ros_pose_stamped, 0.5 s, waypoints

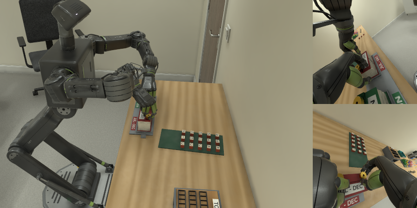R 400 -133 90, 5 -4 -100, 82 -57 7, 16, tips 13 32 124, 24 63 125, 6 62 124, -10 42 56, -22 42 51. L 374 -21 76, 0 -28 -96, -1 96 -28, 34, tips 15 -23 124, 24 -71 125, 6 -72 125, -10 -40 66, -21 -39 59. Base. Camera 469 -1238 880, -2 84 -55, 100 5 3
right_pose: {position: {x: 0.4001, y: -0.1334, z: 0.0900}, orientation: {x: 0.885, y: 0.465, z: 0.015, w: 0.030}}
right_gripper: {position: 0.0158}
right_thumb: {thumb_x: 0.0126, thumb_y: 0.0315, thumb_z: 0.1239}
right_index: {index_x: 0.0243, index_y: 0.0629, index_z: 0.1250}
right_middle: {middle_x: 0.0057, middle_y: 0.0617, middle_z: 0.1241}
right_ring: {ring_x: -0.0099, ring_y: 0.0418, ring_z: 0.0562}
right_little: {little_x: -0.0217, little_y: 0.0418, little_z: 0.0508}
left_pose: {position: {x: 0.3738, y: -0.0208, z: 0.0758}, orientation: {x: -0.005, y: 0.990, z: -0.139, w: 0.001}}
left_gripper: {position: 0.0338}
left_thumb: {thumb_x: 0.0154, thumb_y: -0.0228, thumb_z: 0.1245}
left_index: {index_x: 0.0240, index_y: -0.0713, index_z: 0.1252}
left_middle: {middle_x: 0.0063, middle_y: -0.0717, middle_z: 0.1255}
left_ring: {ring_x: -0.0102, ring_y: -0.0403, ring_z: 0.0657}
left_little: {little_x: -0.0212, little_y: -0.0393, little_z: 0.0595}
base: {forward: 0.0000, left: 0.0000, turn_left: 0.000}

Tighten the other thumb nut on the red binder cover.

right_pose: {position: {x: 0.4021, y: -0.1341, z: 0.0912}, orientation: {x: 0.861, y: 0.507, z: 0.016, w: 0.029}}
right_gripper: {position: 0.0214}
right_thumb: {thumb_x: 0.0129, thumb_y: 0.0276, thumb_z: 0.1242}
right_index: {index_x: 0.0243, index_y: 0.0665, index_z: 0.1252}
right_middle: {middle_x: 0.0055, middle_y: 0.0658, middle_z: 0.1242}
right_ring: {ring_x: -0.0099, ring_y: 0.0418, ring_z: 0.0559}
right_little: {little_x: -0.0212, little_y: 0.0414, little_z: 0.0510}
left_pose: {position: {x: 0.3728, y: -0.0197, z: 0.0683}, orientation: {x: -0.005, y: 0.992, z: -0.129, w: -0.004}}
left_gripper: {position: 0.0326}
left_thumb: {thumb_x: 0.0156, thumb_y: -0.0231, thumb_z: 0.1249}
left_index: {index_x: 0.0243, index_y: -0.0706, index_z: 0.1254}
left_middle: {middle_x: 0.0068, middle_y: -0.0695, middle_z: 0.1262}
left_little: {little_x: -0.0210, little_y: -0.0394, little_z: 0.0591}
base: {forward: 0.0001, left: 0.0000, turn_left: 0.000}
